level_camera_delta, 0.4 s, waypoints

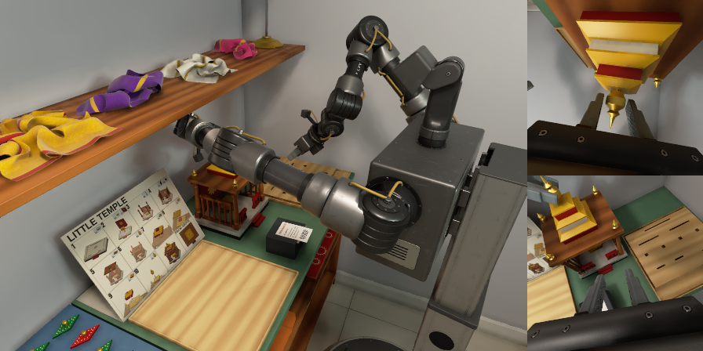R 110 575 1115, -49 77 41, 64 0 77, 34. L -133 562 1180, 53 58 62, -76 1 64, 38. Base. Camera 884, 0 51 86, 100 0 0

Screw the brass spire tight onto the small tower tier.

R500500500 L499500499500447500505 B500500500
